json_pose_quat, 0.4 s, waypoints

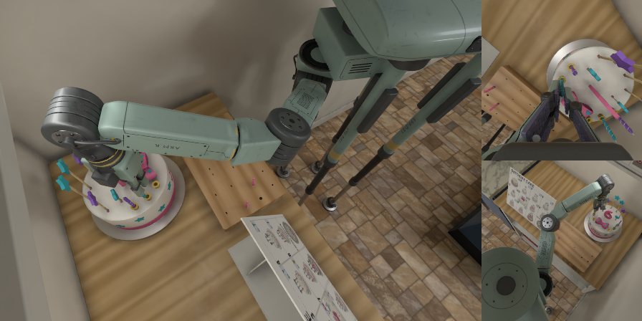R 751 287 1059, 0 1 -100, 93 -38 0, 7. Base. Camera 553 539 1591, -9 -46 -88, -99 16 1
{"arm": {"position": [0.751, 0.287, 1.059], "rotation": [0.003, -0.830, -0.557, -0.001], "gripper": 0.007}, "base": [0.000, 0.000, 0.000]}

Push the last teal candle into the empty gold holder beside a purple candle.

{"arm": {"position": [0.750, 0.281, 1.054], "rotation": [0.000, -0.832, -0.555, -0.003], "gripper": 0.000}}
